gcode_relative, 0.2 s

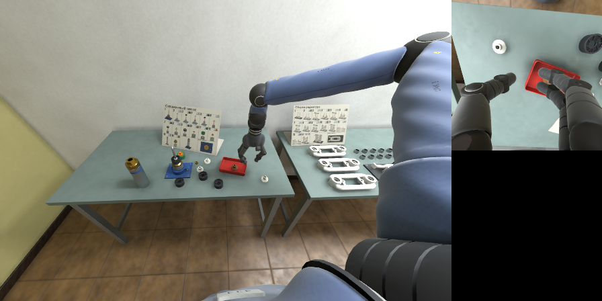R 667 -325 123, 1 0 -100, 23 97 0, 42, tips 0 -33 177, 15 32 178, -15 31 178. Base. Head -16 41. Camera 137 -30 707, 72 -21 -66, -28 -96 0

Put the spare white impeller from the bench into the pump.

G91 G1 X-29.5 Y-30.1 Z0.3 A0.0 B0.0 C0.0 S42.3
